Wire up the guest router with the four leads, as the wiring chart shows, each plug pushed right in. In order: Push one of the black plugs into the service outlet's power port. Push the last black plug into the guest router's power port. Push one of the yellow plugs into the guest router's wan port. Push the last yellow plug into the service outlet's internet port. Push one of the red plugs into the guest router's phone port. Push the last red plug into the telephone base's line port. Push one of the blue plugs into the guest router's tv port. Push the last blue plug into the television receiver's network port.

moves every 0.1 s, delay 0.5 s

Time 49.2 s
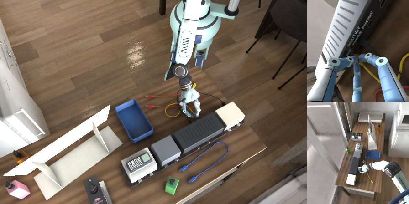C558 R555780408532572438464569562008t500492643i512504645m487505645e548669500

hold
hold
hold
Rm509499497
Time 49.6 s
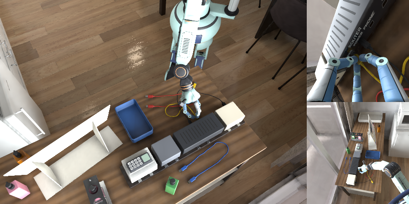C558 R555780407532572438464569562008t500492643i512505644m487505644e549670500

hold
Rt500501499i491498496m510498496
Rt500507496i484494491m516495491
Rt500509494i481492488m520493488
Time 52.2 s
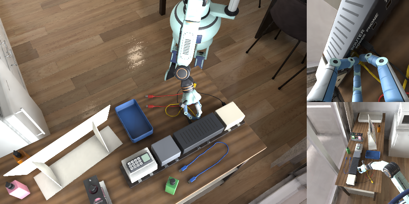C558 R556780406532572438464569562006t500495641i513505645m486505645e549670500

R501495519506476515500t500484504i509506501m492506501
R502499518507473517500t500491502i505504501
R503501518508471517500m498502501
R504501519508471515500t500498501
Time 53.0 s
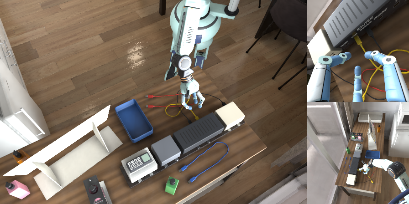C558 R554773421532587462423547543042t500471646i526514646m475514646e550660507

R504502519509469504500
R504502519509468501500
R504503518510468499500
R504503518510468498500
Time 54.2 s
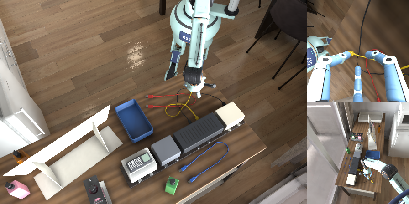C558 R558775447521591536434540436044t500470647i526515646m474515647e555671498

R502516510504493497500
R502516506
R501511504
hold
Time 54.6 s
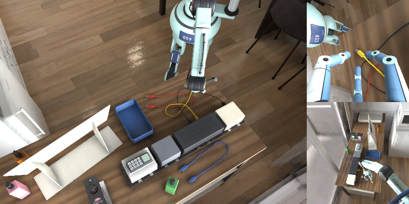C558 R560778457517579559476562425043t500470647i526515646m474515647e557681492

R500501500
hold
hold
hold
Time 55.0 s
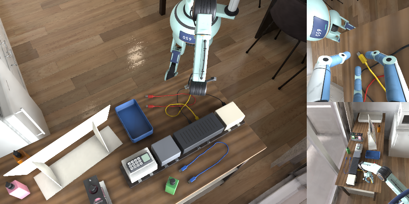C558 R561784460515576563483565426043t500470647i526515646m474515647e558685490

R498502500499507500500t500502499i498499499m502498499
R496504500499513500500t500506498i494497498m507496498
R495505500500514500500t500505500i496498500m504497500
R496506500500511500500m503498501
R498507500500507500500t500502501i498499501m502499501
R499507500t500501500i499500500m501500500
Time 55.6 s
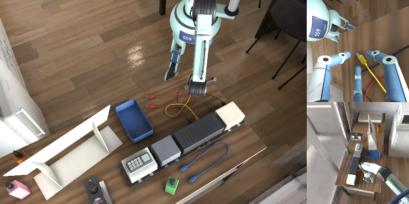C558 R561785460517577562479564426043t500471647i526515646m475515647e557685491

R500506500t500505498i495497498m506497497
R501505500t500501500i499499500m502499499
Rt500504499i495497499m505497498
R500501500t500506498i493496497m508495497
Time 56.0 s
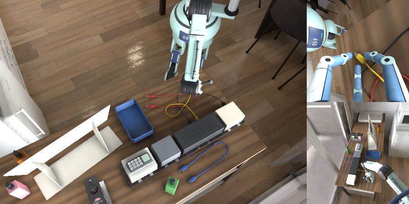C558 R559787460527577558468564431033t500476646i522513646m479512647e553686491

Rt500503501i498499501m501499502
Rt500501502i499500502m500500503
Rt500501502i504503502m495503502
Rt500502499i497498499m503498499
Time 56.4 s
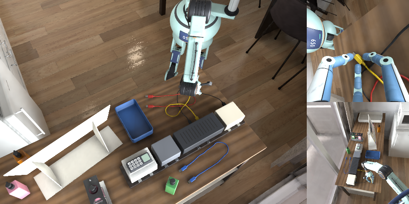C558 R559789460527576558467564431026t500479646i519511646m483510645e553687490

Rt500506497i492495496m509495496
R500501500t500501500i499499500m501500500
Rt500503500i498499499m503499499
R500500500t500505498i493497497m507497496
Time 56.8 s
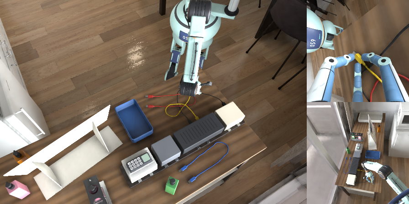C558 R559789460527577558467564431020t500482647i516510646m485509647e553687490

Rt500504498i494497497m506497497
Rt500505498i492496496m508496496
R500501500i492497496
Rm508498496
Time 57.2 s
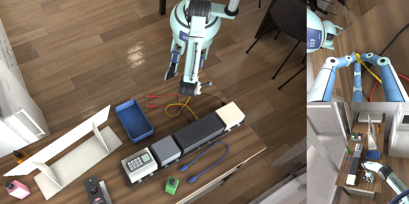C558 R559790460527577558467564431015t500486645i515508645m487507646e553687490

hold
hold
hold
hold
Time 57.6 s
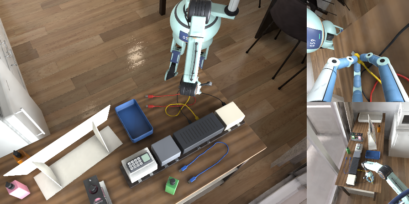C558 R559789460527577558467564431008t500491643i514506644m488504644e553687490

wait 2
R501487499
R501476498500502500500
R502477495500514500500m508499497
R504484491500526500500
R504489489500531500500
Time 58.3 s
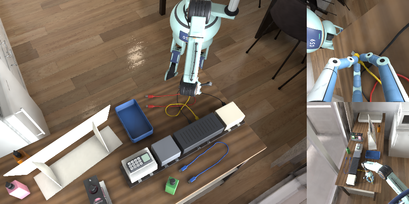C558 R559790460527577558467564431007t500492643i514505644m488504644e553688490

R505491488500533500500
R506492488500534499500
R506492488500535499500
R506493487500534500500
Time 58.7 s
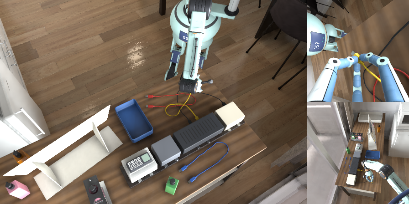C558 R560782458535577553457564436007t500492643i514505644m488504644e551681493

R508494486499534500500i491498497
R509497487499535500500
R509499489499534500500
R510501489499534500500i492498496
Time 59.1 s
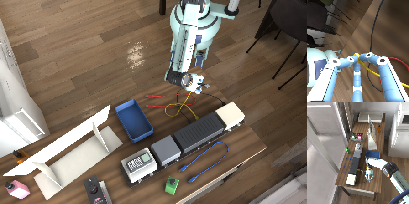C558 R563778453555576534435564460007t500492643i514505644m488504644e546676497

R511503488499534500500
R511504487500534500500
R511504487500534500500
R512503487499534500500
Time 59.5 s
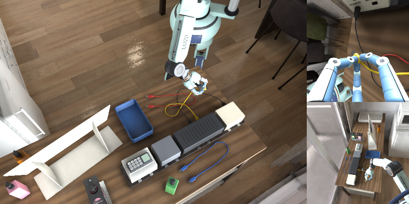C558 R567776445565576497424565503007t500492643i514505645m488504644e545664505

R512504487499533500500
R511504487499527501500
R511504487500520501500
R510504486500511501500
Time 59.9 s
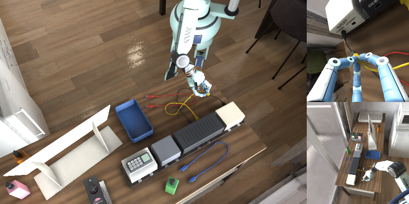C558 R571777438556576466436565540007t500492643i514505645m488504644e550658508

R509504485
R506502489i492499497
R503500495
hold
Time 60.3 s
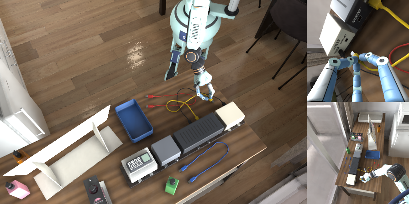C558 R575778432535575444460566564007t500492643i514505645m488504644e559656509

Rm508498496
hold
hold
hold
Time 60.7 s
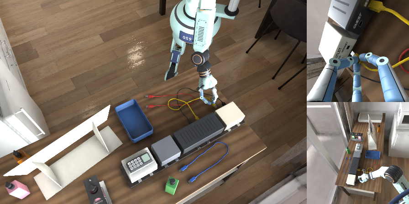C558 R578780427531576443464565566007t500492643i514505645m488504644e561657507

hold
Ri491498496m508499497
R501500498499500501500
R502500496499500502500
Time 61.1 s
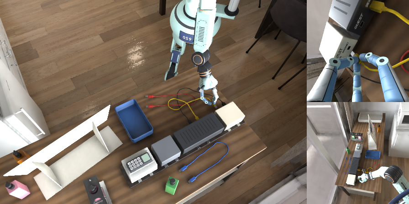C558 R579780427531576442464566566007t500492643i514505645m488504644e561657507

R502501495499500502500
R502501495499500503500
R502500495499501503500
R502500495499501502500
R502500496
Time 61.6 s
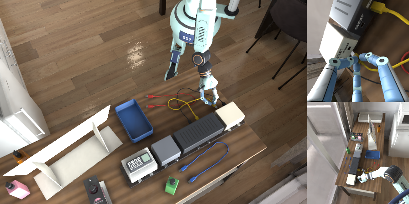C558 R579780426530575442463566566007t500492643i514505645m488504645e561658507

R502501497
R502501498
R503501498
R503502498
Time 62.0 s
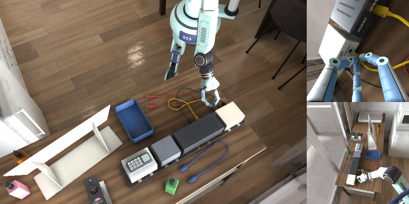C558 R580780424527576440461565565007t500492643i514505645m488504645e563658506

R502502498
R501499497
R501498496m508498496
R502499495
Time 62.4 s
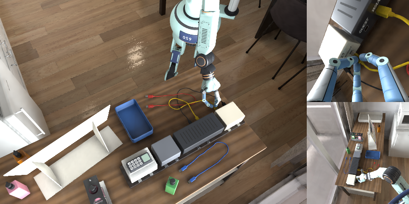C558 R581780422527576440461565565007t500492643i514505645m488504645e564659505

R502500495
R500500500
Ri492497496
hold
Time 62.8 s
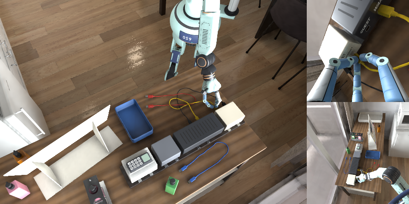C558 R581780422527576440461565565007t500493643i514505645m488504645e564659505

hold
hold
hold
Rt500502499i489497495m510497495
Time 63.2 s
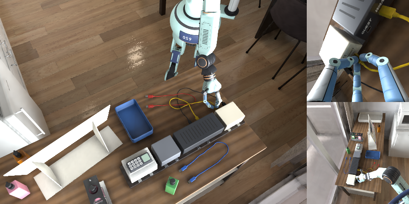C558 R582780421527576440461565565007t500493643i514505645m488504644e564659505

Rt500508495i482493489m517494490
Rt500509495i480492488m519493489
R500501499
R501502498m519493488
R501502497i480492488
R502502496t500506497
R502502496
R502502495t500505497
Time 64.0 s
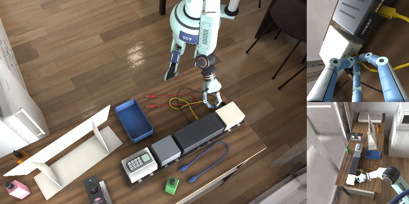C558 R581780421527575440461565565004t500495642i513504644m489504644e564660505

R503502494
R503502494
R504503493
R504503493t500503499i479491487m519491488
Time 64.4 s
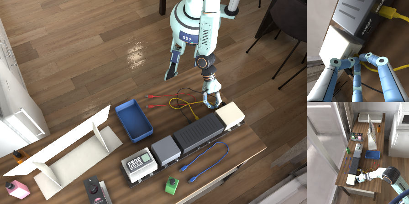C558 R582780421527575440461565565004t500496641i513505645m489504644e564660504

R504502492
R505502492
R504503492
hold
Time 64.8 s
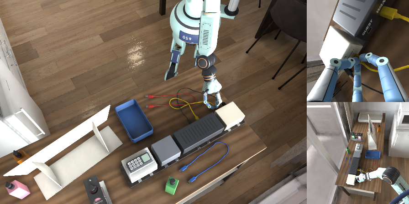C558 R582780420527576440461565565004t500497640i513505645m489505644e564660504

hold
R501501498t500501499i489495494m511495494
R499500502t500500499i499500500m501500500
R497499506t500498500i502501500m498502500
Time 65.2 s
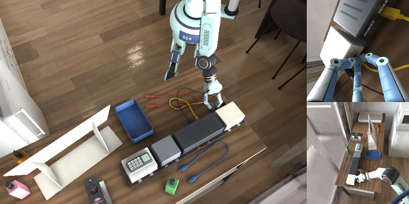C558 R582780419527576440461565565004t500497641i513506645m489505644e565661504

R495496509t500499500i500501500m500501500
R493488511t500497501i501502500m499502500
R490481512501501500500t500489502i506505500m493505500
R480483510504510501500t500480504i511508501m488508501
R468489508508520501500t500481504m489507501
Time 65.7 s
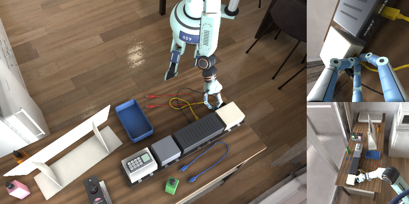C558 R582780420527576440461565565005t500496641i514505645m488505644e564660504

R461496505510527500500t500487503i506505501m493505502
R460500502510529500500t500493502
R471501500507522500500m498501501
R483501499504513501500
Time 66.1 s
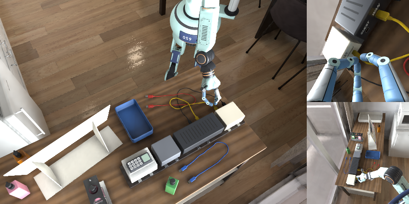C558 R578774425525576440462565566017t500488642i517508645m484508644e563653510

R489501500503509501500
R490500500501508501500
R489499499501508501500
R489500499501508501500
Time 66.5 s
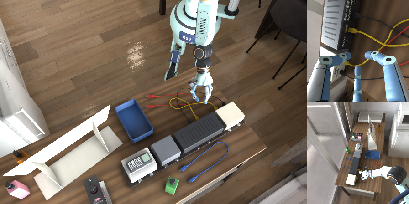C558 R561773427504584445492555583041t500471646i525514646m475514646e561651513

R490501500501508501500
R489501500501509501500
R479501500501516501500
R466501501502526501500
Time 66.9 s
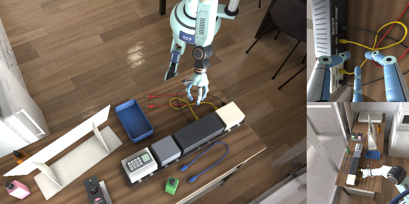C558 R556773427496586449504551586043t500471646i525515646m474514647e561651512

R459502501502532502500
R458502500501533503500
R458503500500533504500
R459502500499533505500
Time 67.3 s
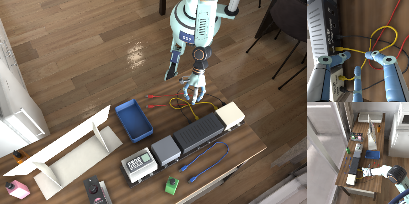C558 R551774427490587451513550586043t500471646i525515646m474514647e561652512

R460502501497533506500
R460503501495533507500
R461503500494532507500
R462504500494531508500
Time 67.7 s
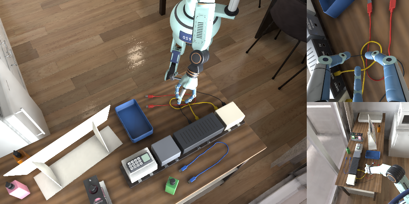C558 R534775428469587462547548574043t500471646i525515646m474514647e559655509

R468508500495525507500
R475513500495517506500
R484516500497509504500
R491516500
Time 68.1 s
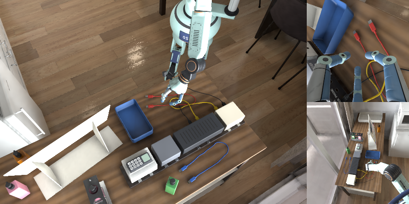C558 R514776429446582482575556535043t500471646i525515646m474514647e555666501

R496512500
R499506500500500500500
hold
R500500500
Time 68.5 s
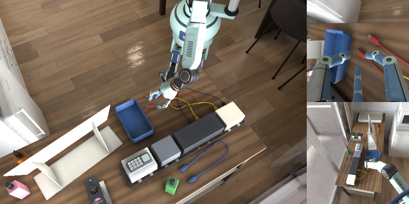C558 R502779429437577495577564507043t500471646i525515646m474514647e553674497

hold
hold
R500503499500498500500t500501500m501500500
R499505498500497499500t500504499i495497499m506497498
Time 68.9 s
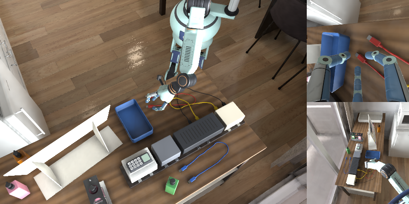C558 R499784429435576497576565504043t500471646i525515646m474514647e552678494

R499507498500497499500t500504500i497498500m504498500
R500507498t500504500m504498500
R500507499500499500500t500503501i497499501m503499501
R500506500t500501500i499500500m501500500
R500505500t500504499i494497498m505497498
R500504500t500502499i499499499m502499499
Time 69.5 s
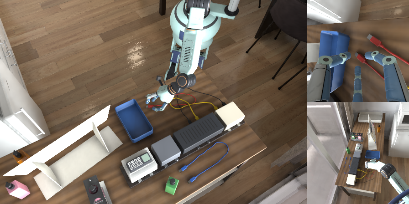C558 R499786429436577495577564506038t500473646i523513646m477513646e551678494

Rt500505498i495497498m505497498
Rt500498500i503501501m498501501
Rt500501500i499499500m501499500
Rt500501502i499499502m501499502
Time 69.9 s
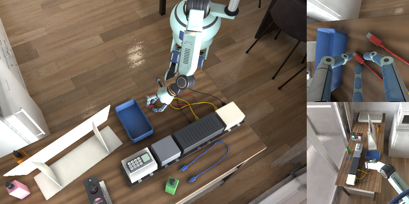C558 R499789428436577494576564508032t500476646i521512646m480512646e551680494

R500501500t500502501i498499501
Rt500503501i498499501m503498501
Rt500502500m501500500
Rt500504499i496498499m505498498
Rt500507497i491495496m509495496
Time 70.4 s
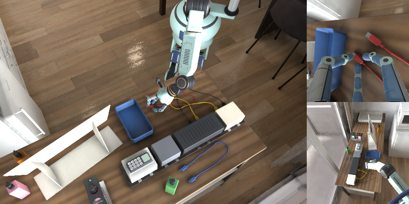C558 R499789428436577494576564508025t500479646i518510646m483510646e551681493

Rt500509496i489494494m511493494
Rt500504498i494497497m506497497
Rt500502499i492497496m508497496
Rt500501500
Ri491497496
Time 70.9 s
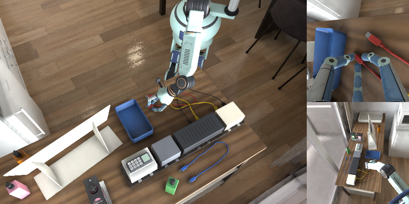C558 R499790428436577494576564508019t500482646i516509646m486509646e551681493

hold
hold
hold
Rm509499496
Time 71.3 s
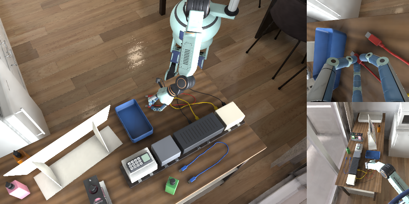C558 R499790428436577494576564508009t500490643i514505645m488504645e551681493

hold
hold
R501489501
R503478503500498500500
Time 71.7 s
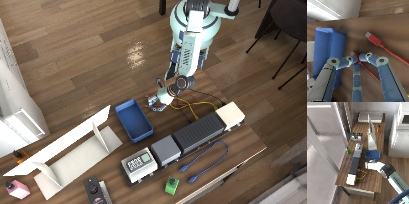C558 R499790428436577494576564508008t500490643i513505644m488503645e551681493

R508475509501488498500
R513480515503478496500
R517482520504472495500
R518485522504469494500
R519487521504470494500
R518490516503473495500
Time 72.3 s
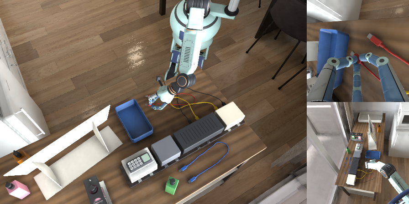C558 R500784429437577491576564511008t500490643i513505644m488503645e552673497

R515495500502473496500
R512501486500473497500
R509504482499477498500
R508503484499481498500
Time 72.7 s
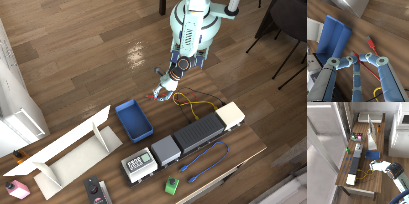C558 R508776437451582471568557546008t500490643i513505644m488503645e551656510

R507501485499484498500
R505501488499487498500
hold
Ri492499497
